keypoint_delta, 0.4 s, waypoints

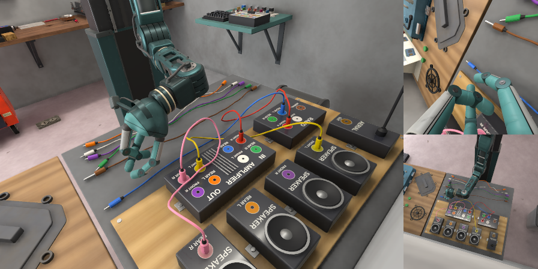R -188 360 356, -46 78 -43, 61 63 48, 24, tips 0 29 106, 14 8 152, -14 8 152. Base. Camera 436, -5 61 79, 100 8 0

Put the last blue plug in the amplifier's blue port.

R464561469500501501491496500t500500500i499499500m500500500 B500500500
